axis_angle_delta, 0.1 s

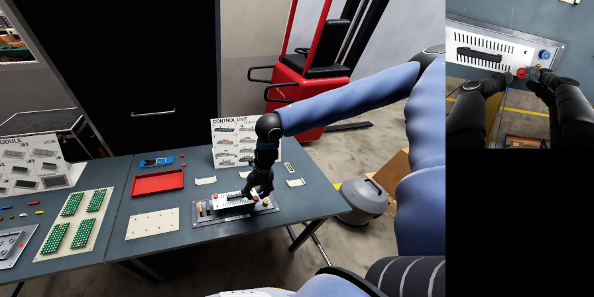R 494 -246 123, 0 0 -100, 15 -99 0, 27, tips 0 -25 177, 15 24 178, -15 24 178. Base. Head -12 43. Camera 137 -24 777, 71 -14 -68, -20 -98 0

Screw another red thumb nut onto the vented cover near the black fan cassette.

position: 0.2 0.1 0.7; gripper: 2.7; thumb: 0.0 0.0 0.0; index: 0.0 -0.1 0.0; middle: 0.0 0.0 0.0
base: 0.0 0.0 0.0
head: -0.1 0.0
